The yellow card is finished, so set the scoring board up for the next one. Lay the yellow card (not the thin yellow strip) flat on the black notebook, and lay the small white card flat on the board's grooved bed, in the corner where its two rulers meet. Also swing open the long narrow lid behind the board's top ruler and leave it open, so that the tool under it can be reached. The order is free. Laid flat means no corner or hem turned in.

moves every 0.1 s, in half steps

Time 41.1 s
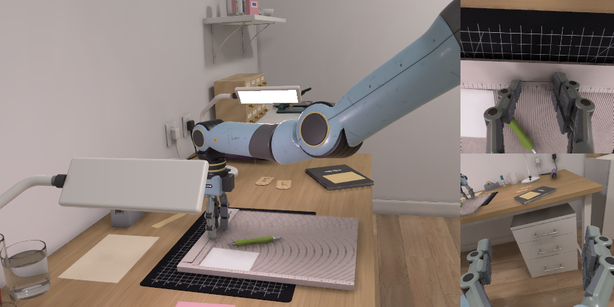C513 R713585569405512529531518593104e767536485 L486605498497600501527500596042e543537441

L491488501504500517500
L491490501505500518500
L491492501505500516500
L491494501503500512514
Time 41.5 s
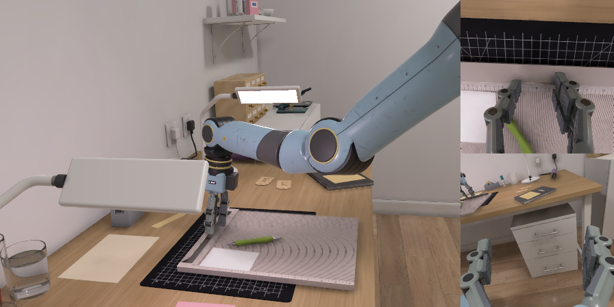C513 R713585569405512529531518593104e767536485 L485602498485599504527500596042e546543437

hold
hold
hold
L506496498
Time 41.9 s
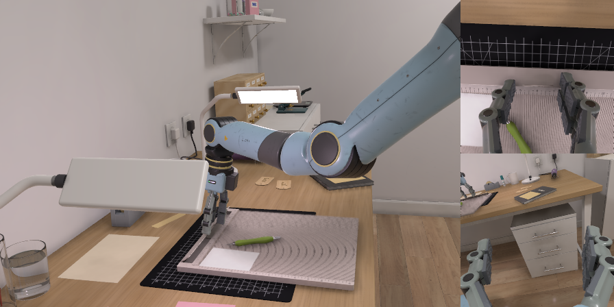C513 R713585569405512529531518593104e767536485 L484602498482598505527500596056e546543436

L517492496
L526494493501500497500
L534500490498500494500
L530512491498500489500
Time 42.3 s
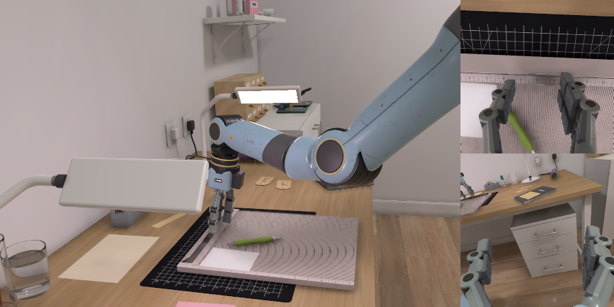C513 R713585569405512529531518593104e767536485 L488601497484599504527500596056e548546433

L518524495498500489500
L502522499
L492510503501500502500
L486498504503500508500
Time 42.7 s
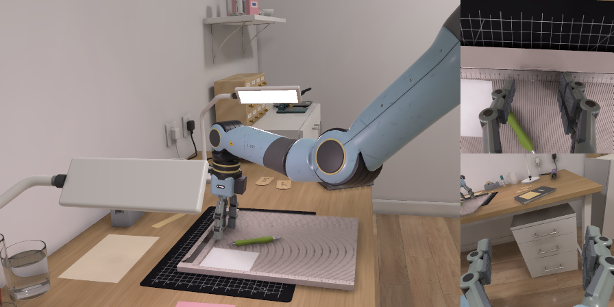C513 R713585569405512529531518593104e767536485 L490605497488599504527500596056e548546434

L482494505503500512500
L477492505503500515500
L477494505503500515500
L477494505503500512500
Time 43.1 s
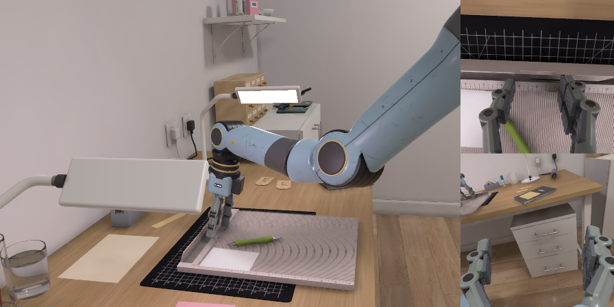C513 R713585569405512529531518593104e767536485 L486604498479598506527500596056e549547434

L480496506505500511500
L483498504503500508500
hold
hold
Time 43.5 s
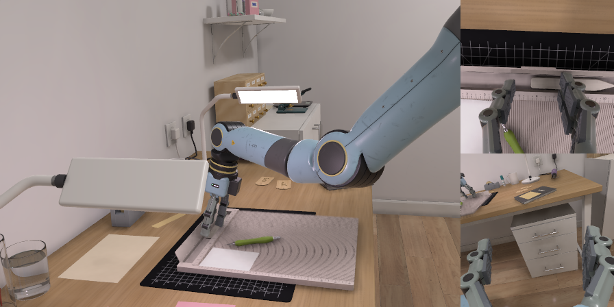C513 R713585569405512529531518593104e767536485 L483603499474596507527500596056e549547434

hold
L516474495504498517510
L535450487508498531522
L547438481510496538500
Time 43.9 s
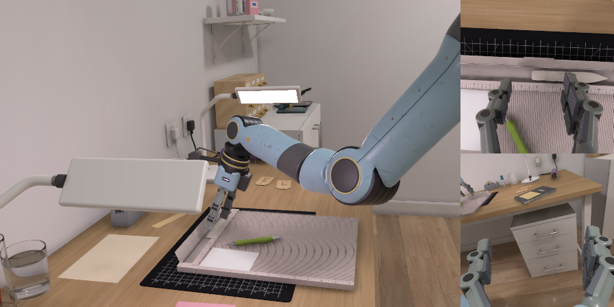C513 R713585569405512529531518593104e767536485 L487597497461591511527500596070e553553428

L546438480510494538527
L545440481508494538500
L542440480508492538514
L543440477508490538500
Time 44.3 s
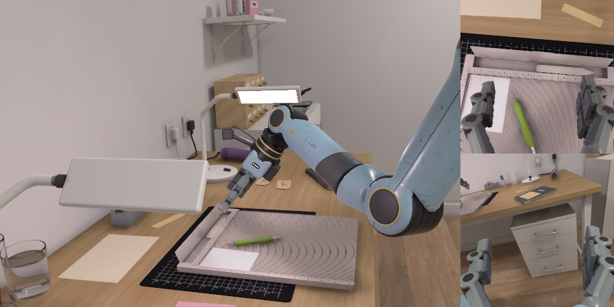C513 R713585569405512529531518593104e767536485 L496584493437576514522500598102e567563419

L541444478507492536500
L526464485503494524500
hold
hold
